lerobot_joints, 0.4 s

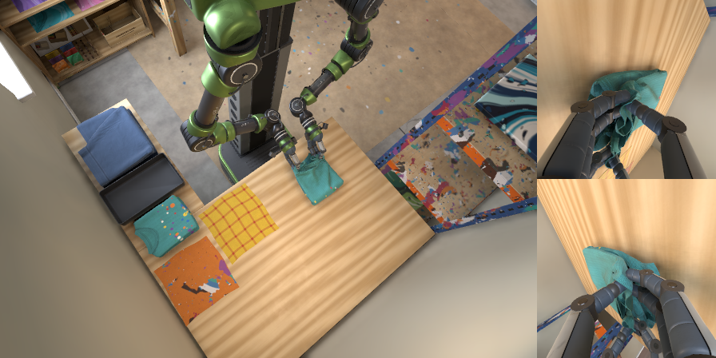R joints -84 -30 100 -88 -82 -64, 304 -54 49, 71 9 -70, -70 8 -71, 0, tips 0 -4 145, 12 7 145, -12 5 147. L joints -80 -30 100 -89 -79 -64, 317 59 49, 72 -8 -69, 70 9 71, 0, tips 0 7 144, 12 -4 144, -12 -6 146. Torso joints 705. Base. Camera 582 -506 1399, -21 22 -95, 55 83 7
{"right_j1.pos": -84.4, "right_j2.pos": -30.3, "right_j3.pos": 100.3, "right_j4.pos": -88.1, "right_j5.pos": -82.2, "right_j6.pos": -63.6, "right_grip.pos": 0, "right_thumb_x.pos": 0.0, "right_thumb_y.pos": -4.0, "right_thumb_z.pos": 144.6, "right_index_x.pos": 11.5, "right_index_y.pos": 7.0, "right_index_z.pos": 145.5, "right_middle_x.pos": -11.5, "right_middle_y.pos": 5.1, "right_middle_z.pos": 147.2, "left_j1.pos": -80.0, "left_j2.pos": -30.0, "left_j3.pos": 100.1, "left_j4.pos": -89.4, "left_j5.pos": -79.2, "left_j6.pos": -63.7, "left_grip.pos": 0, "left_thumb_x.pos": 0.0, "left_thumb_y.pos": 7.0, "left_thumb_z.pos": 143.9, "left_index_x.pos": 11.5, "left_index_y.pos": -3.9, "left_index_z.pos": 144.4, "left_middle_x.pos": -11.5, "left_middle_y.pos": -6.3, "left_middle_z.pos": 145.8, "t1.pos": 704.5, "forward.pos": 0.0, "left.pos": 0.0, "turn_left.pos": 0.0}

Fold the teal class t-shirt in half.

{"right_j1.pos": -84.9, "right_j2.pos": -30.3, "right_j3.pos": 100.0, "right_j4.pos": -88.3, "right_j5.pos": -82.8, "right_j6.pos": -62.9, "right_grip.pos": 9, "right_thumb_x.pos": 0.0, "right_thumb_y.pos": -18.5, "right_thumb_z.pos": 145.0, "right_index_x.pos": 11.5, "right_index_y.pos": 18.7, "right_index_z.pos": 145.9, "right_middle_x.pos": -11.5, "right_middle_y.pos": 17.3, "right_middle_z.pos": 146.0, "left_j1.pos": -80.0, "left_j2.pos": -30.0, "left_j3.pos": 100.2, "left_j4.pos": -89.3, "left_j5.pos": -79.2, "left_j6.pos": -63.8, "left_grip.pos": 10, "left_thumb_x.pos": 0.0, "left_thumb_y.pos": 19.1, "left_thumb_z.pos": 144.9, "left_index_x.pos": 11.5, "left_index_y.pos": -18.4, "left_index_z.pos": 146.0, "left_middle_x.pos": -11.5, "left_middle_y.pos": -18.4, "left_middle_z.pos": 146.3, "t1.pos": 704.5, "forward.pos": 0.1, "left.pos": -0.2, "turn_left.pos": 0.0}
